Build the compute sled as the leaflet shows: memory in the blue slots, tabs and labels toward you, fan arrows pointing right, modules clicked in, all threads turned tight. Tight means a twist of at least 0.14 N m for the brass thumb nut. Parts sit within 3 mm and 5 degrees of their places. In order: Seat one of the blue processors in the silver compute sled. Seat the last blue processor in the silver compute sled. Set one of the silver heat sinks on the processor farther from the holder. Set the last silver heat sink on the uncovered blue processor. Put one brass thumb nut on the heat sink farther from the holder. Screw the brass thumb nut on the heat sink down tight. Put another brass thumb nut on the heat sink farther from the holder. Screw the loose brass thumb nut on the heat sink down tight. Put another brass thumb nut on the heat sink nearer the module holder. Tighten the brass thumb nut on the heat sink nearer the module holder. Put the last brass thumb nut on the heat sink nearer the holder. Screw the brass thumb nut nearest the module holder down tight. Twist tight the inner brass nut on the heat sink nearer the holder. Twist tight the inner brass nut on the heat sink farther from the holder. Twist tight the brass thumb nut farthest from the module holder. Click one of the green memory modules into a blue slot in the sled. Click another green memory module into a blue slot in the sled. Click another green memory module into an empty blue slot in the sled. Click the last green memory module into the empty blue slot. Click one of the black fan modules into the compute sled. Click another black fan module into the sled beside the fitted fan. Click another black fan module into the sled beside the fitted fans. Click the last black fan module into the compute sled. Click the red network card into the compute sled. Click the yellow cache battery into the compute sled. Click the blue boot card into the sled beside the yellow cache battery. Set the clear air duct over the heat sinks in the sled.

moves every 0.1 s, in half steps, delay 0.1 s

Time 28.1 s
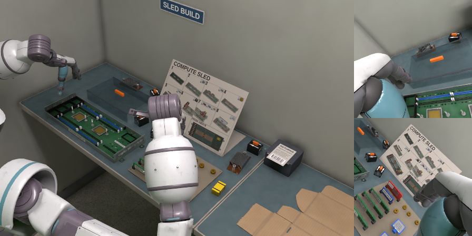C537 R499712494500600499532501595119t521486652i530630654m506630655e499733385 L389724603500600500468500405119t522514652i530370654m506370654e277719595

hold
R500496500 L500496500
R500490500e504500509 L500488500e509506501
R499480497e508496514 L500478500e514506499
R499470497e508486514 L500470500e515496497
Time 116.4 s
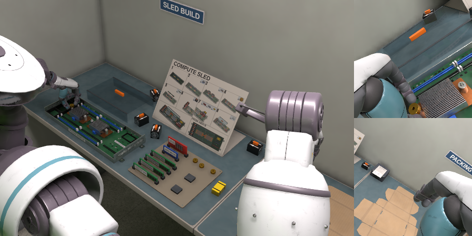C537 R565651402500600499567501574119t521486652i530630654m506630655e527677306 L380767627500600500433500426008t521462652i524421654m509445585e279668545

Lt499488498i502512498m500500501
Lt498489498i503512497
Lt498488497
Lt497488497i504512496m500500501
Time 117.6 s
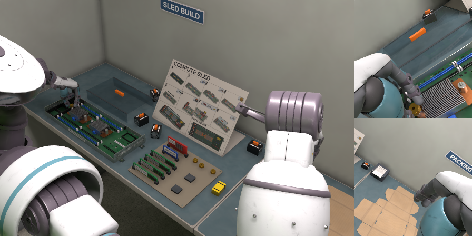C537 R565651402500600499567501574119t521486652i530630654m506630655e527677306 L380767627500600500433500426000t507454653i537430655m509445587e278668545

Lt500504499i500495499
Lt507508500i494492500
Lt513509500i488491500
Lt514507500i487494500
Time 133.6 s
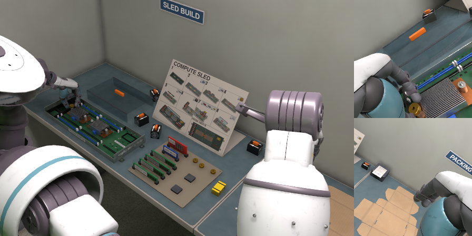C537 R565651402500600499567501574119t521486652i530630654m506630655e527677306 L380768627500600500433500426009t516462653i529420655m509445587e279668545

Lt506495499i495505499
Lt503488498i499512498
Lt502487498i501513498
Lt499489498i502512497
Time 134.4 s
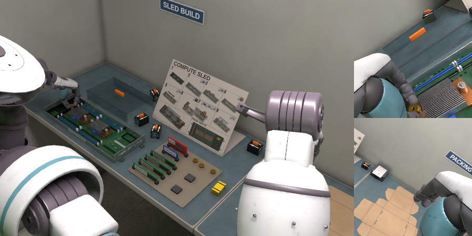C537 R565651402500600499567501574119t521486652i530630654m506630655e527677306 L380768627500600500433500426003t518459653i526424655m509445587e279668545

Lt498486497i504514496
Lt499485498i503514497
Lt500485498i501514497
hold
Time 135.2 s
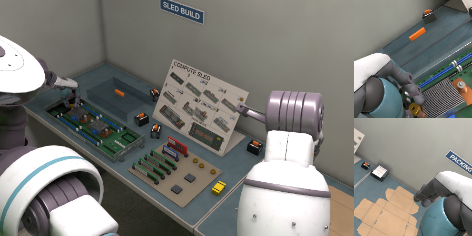C537 R565651402500600499567501574119t521486652i530630654m506630655e527677306 L380768627500600500433500426000t505454653i539428655m509445587e279668545

Lt509508500i491492500
Lt514508500i486492500
Lt513505499i489496499
Lt508498499i494502499
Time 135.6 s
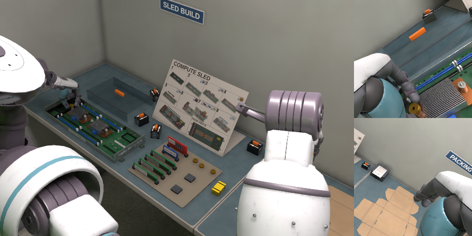C537 R565651402500600499567501574119t521486652i530630654m506630655e527677306 L380768627500600500433500426010t518463653i526420655m509445587e279668545

L500502500t504491498i498509498
Lt502487498i500513498
Lt499488498i501513497
Li502512497
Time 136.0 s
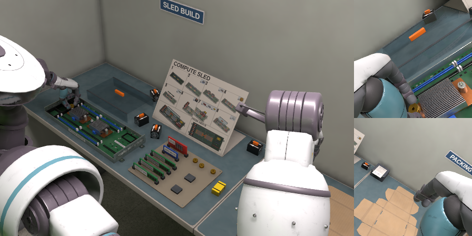C537 R565651402500600499567501574119t521486652i530630654m506630655e527677306 L381768627500600500433500426005t521459653i524423655m509445587e279668545

Lt498488497i504513496
Lt498488497i505513496
Lt497487497i505514496
Lt498486498i504514497
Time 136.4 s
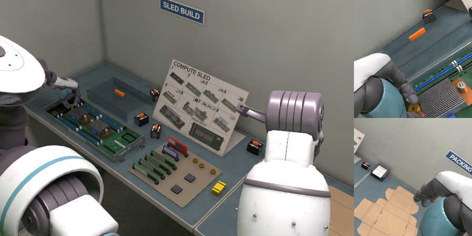C537 R565651402500600499567501574119t521486652i530630654m506630655e527677306 L381768627500600500433500426003t517458653i528424654m509445587e279668545

Lt499486498i503514497
Lt501486498i502514497
Lt502486498
Lt497498500i503502500
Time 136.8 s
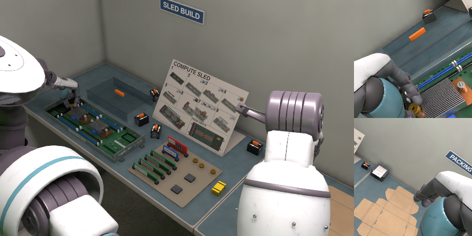C537 R565651402500600499567501574119t521486652i530630654m506630655e527677306 L380767627500600500433500426000t510454653i535429655m509445587e278668545

Lt495501500i504499500
Lt496502500i504498500
Lt500505500i500495500
Lt507508500i494492500
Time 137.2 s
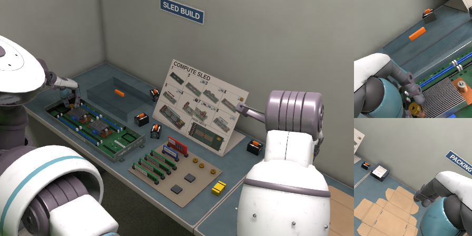C537 R565651402500600499567501574119t521486652i530630654m506630655e527677306 L380768627500600500433500426000t505455653i539428655m509445587e278668545

Lt513509500i488491500
Lt514507500i487494500
Lt509501499i491500499
Lt505493498i496507498
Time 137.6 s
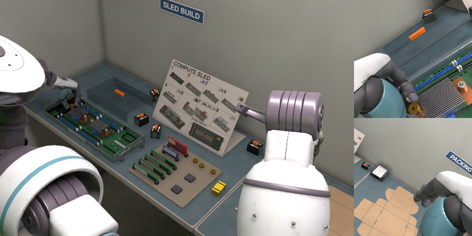C537 R565651402500600499567501574119t521486652i530630654m506630655e527677306 L380768627500600500433500426010t519463653i526419655m509445587e279668545

Lt503487498i500512498
Lt500488498i502513498
Lt499489498i502512497
Lt498489497i503512496
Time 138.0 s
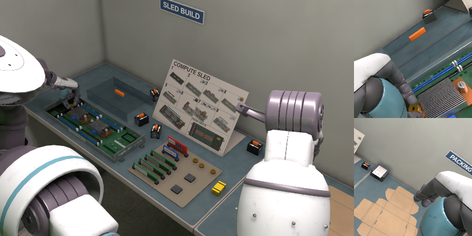C537 R565651402500600499567501574119t521486652i530630654m506630655e527677306 L380768627500600500433500426004t521459653i524423655m509445587e279668545

Lt498489497i504512496
Lt497488497i505513496
Lt497486498i504513497
Lt498486498i504514497
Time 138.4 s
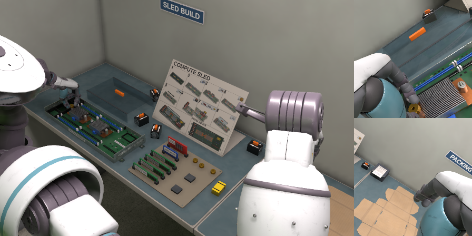C537 R565651402500600499567501574119t521486652i530630654m506630655e527677306 L380768627500600500433500426002t516458653i529424655m509445587e279668545

Lt499485498i502514497
Li501514496
Lt497496499i503503499
Lt496499500i504500500
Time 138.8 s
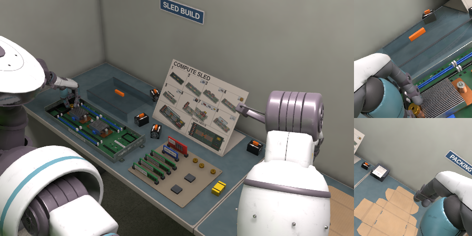C537 R565651402500600499567501574119t521486652i530630654m506630655e527677306 L380768627500600500433500426000t509454653i535430655m509445587e278668545

Lt495501500i504498500
Lt498502500i502497500
Lt504506500i497494500
Lt511509500i490492500
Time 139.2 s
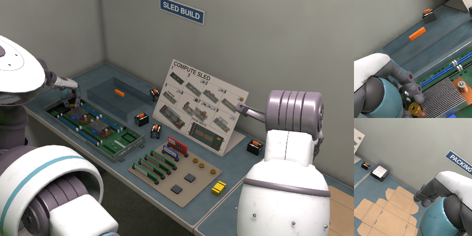C537 R565651402500600499567501574119t521486652i530630654m506630655e527677306 L380768627500600500433500426000t505455653i539427655m509445587e279668545

Lt514508500i486492500
Lt512504499i489497499
Lt507497499i495504499
Lt503490498i499511498
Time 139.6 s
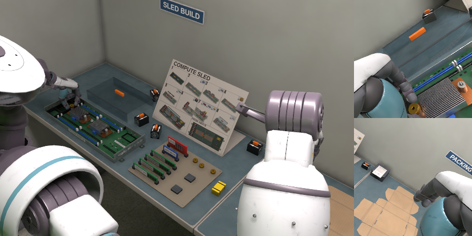C537 R565651402500600499567501574119t521486652i530630654m506630655e527677306 L380768627500600500433500426010t520463653i525420654m509445587e279668545

Lt502487498i501513498
Lt499488498i502513497
Lt498488497
Lt497488497i503513496
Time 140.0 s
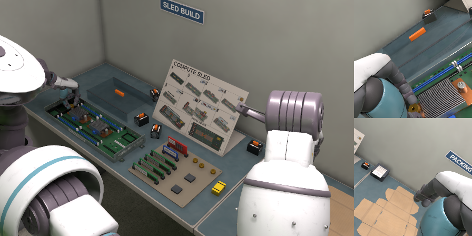C537 R565651402500600499567501574119t521486652i530630654m506630655e527677306 L381768627500600500433500426005t521459653i525423655m509445587e279668545

Lt497487497i504513496
Lt497486497i505514496
Lt497486497i504514496
Lt499485498i503514497
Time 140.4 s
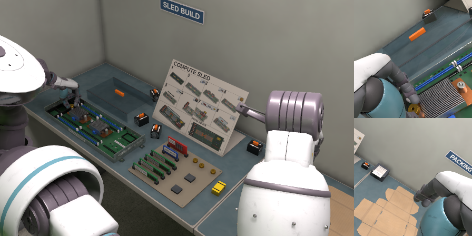C537 R565651402500600499567501574119t521486652i530630654m506630655e527677306 L381768627500600500433500426001t514457653i531425655m509445587e279668545

Lt501486498i502514497
Lt502486498
Lt497499500i503501500
Lt496502500i504498500
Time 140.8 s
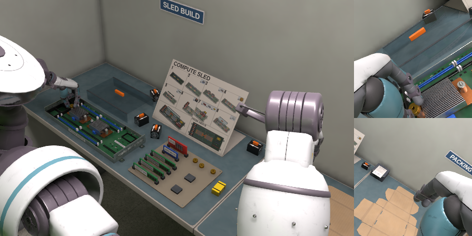C537 R565651402500600499567501574119t521486652i530630654m506630655e527677306 L380768627500600500433500426000t508452653i536431655m509445587e278668545

Lt496503500i503497500
Lt501506500i499494500
Lt508508500i493492500
Lt513509500i487492500
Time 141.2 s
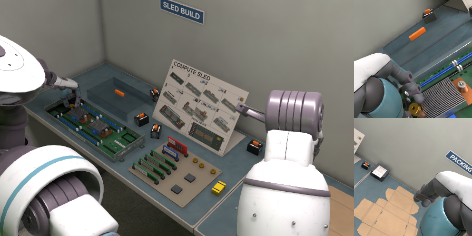C537 R565651402500600499567501574119t521486652i530630654m506630655e527677306 L380768627500600500433500426003t508458653i537424655m509445587e279668545

Lt513506500i487494500
Lt509500499i492501499
Lt505492498i497508498
Lt503487498i501513498
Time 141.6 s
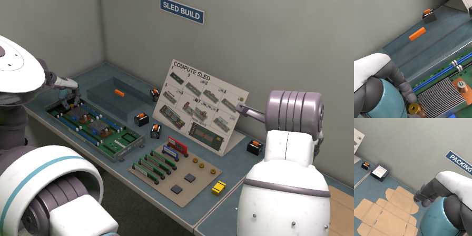C537 R565651402500600499567501574119t521486652i530630654m506630655e527677306 L380768627500600500433500426009t521462652i524420654m509445587e279668545

Lt499488498i501513498
Li502512497
Lt498489497i503512496
Lt498488497i505512496
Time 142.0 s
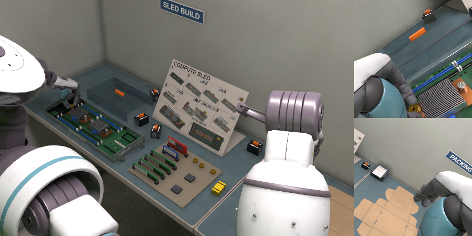C537 R565651402500600499567501574119t521486652i530630654m506630655e527677306 L381768627500600500433500426004t520459653i524423655m509445587e279668545

Lt497487497i505513496
Lt497486498i505513497
Lt498485498i504514497
Lt499485498i502514497
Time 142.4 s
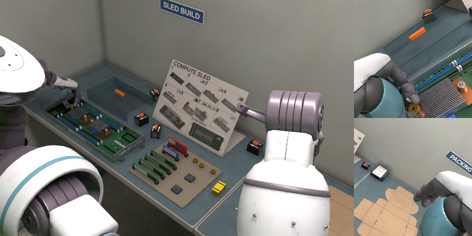C537 R565651402500600499567501574119t521486652i530630654m506630655e527677306 L380768627500600500433500426001t514457653i532426655m509445587e278668545

Li500514496
Lt497497500i502502500
Lt496500500i504499500
Lt495501500i504498500
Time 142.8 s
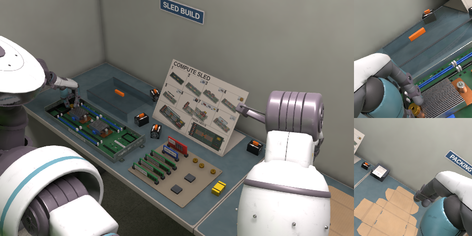C537 R565651402500600499567501574119t521486652i530630654m506630655e527677306 L380768627500600500433500426000t507454653i537430655m509445587e278668545

Lt498503499i501496499
R500500500 Lt505507500i495493500
Lt512509500i489491500
Lt515508500i487493500
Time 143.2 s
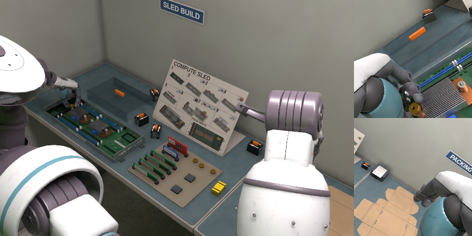C537 R565651402500600499567501574119t521486652i530630654m506630655e527677306 L380768627500600500433500426003t508458653i536424654m509445587e279668545

Lt511503499i490498499
Lt506495499i495506499
Lt503489498i499512498
Lt502487498i501513498
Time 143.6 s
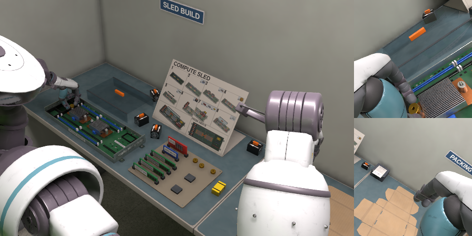C537 R565651402500600499567501574119t521486652i530630654m506630655e527677306 L380768627500600500433500426007t521460652i524421654m509445587e279668545

Lt499489497i502513497
Lt498489497i503512497
Lt497488497i504513496
Lt497487497i505513496
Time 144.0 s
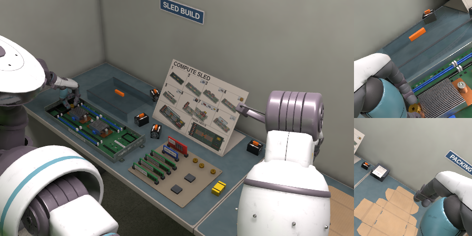C537 R565651402500600499567501574119t521486652i530630654m506630655e527677306 L381768627500600500433500426004t519459653i525423655m509445587e279668545

Lt498486497i505514496
Lt498486498i504514497
Lt500486498i503514497
Lt501486498i501514496
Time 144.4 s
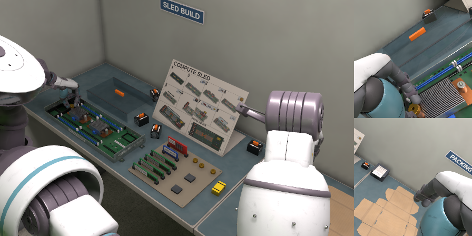C537 R565651402500600499567501574119t521486652i530630654m506630655e527677306 L380768627500600500433500426000t511455653i532427655m509445587e279668545

Li500513496
Lt497499500i503501500
Lt495502500i504498500
Lt497503500i503496500
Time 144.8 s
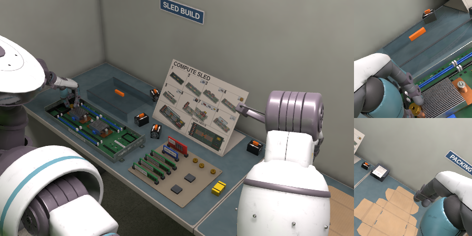C537 R565651402500600499567501574119t521486652i530630654m506630655e527677306 L380768627500600500433500426000t506453653i538430655m509445587e278668545

Lt502506500i498494500
Lt509509500i491492500
L500500500t514509500i487492500
Lt513505500i489496500
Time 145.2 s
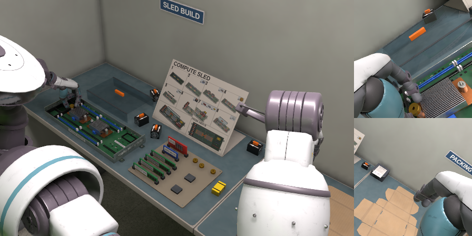C537 R565651402500600499567501574119t521486652i530630654m506630655e527677306 L380768627500600500433500426006t511460653i533422655m509445587e279668545

Lt508498499i494502499
Lt504491498i498510498
Lt502487498i500513498
Lt499489498i501513498
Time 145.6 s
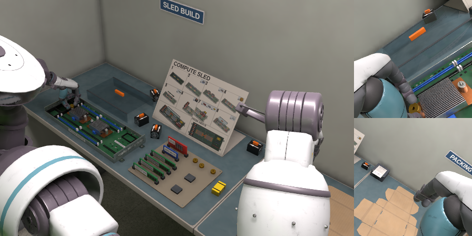C537 R565651402500600499567501574119t521486652i530630654m506630655e527677306 L380768627500600500433500426005t521460652i524423654m509445587e279668545

Lt498489498i502512497
Li504512496
Lt497488497
Lt497487497i505513496
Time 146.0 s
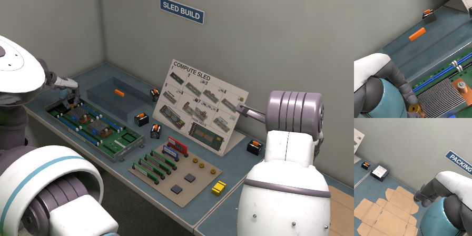C537 R565651402500600499567501574119t521486652i530630654m506630655e527677306 L381768627500600500433500426004t519459653i526424655m509445587e279668545

Lt497486497i504513496
Lt498485498i504514497
Lt499485498i502514497
Lt501485498i501514497
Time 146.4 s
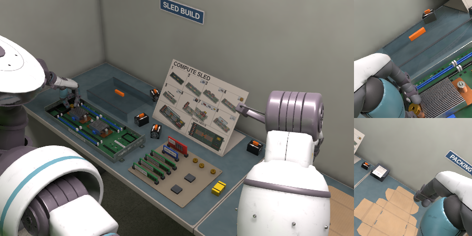C537 R565651402500600499567501574119t521486652i530630654m506630655e527677306 L380768627500600500433500426000t511456653i534427655m509445587e279668545

Lt497497500i503502500
Lt495501500i504499500
Li504497500
Lt500504499i500495499
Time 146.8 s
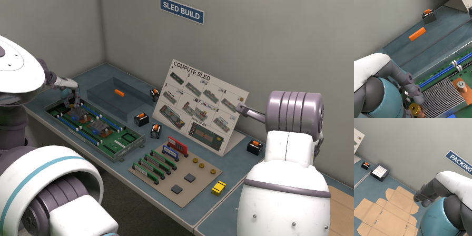C537 R565651402500600499567501574119t521486652i530630654m506630655e527677306 L380768627500600500433500426000t506454653i539429655m509445587e278668545

Lt507508500i494492500
Lt513509500i488491500
Lt514507500i487494500
Lt509501499i491500499
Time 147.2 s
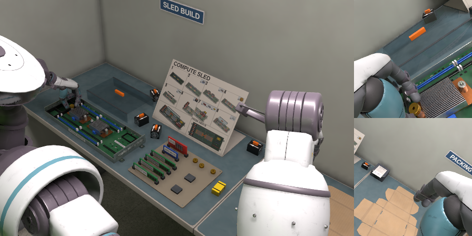C537 R565651402500600499567501574119t521486652i530630654m506630655e527677306 L380768627500600500433500426008t515462653i530420655m509445587e279668545

Lt505494499i496507499
Lt503488498i500512498
Lt499488497i501514497
Lt499489497i502513497
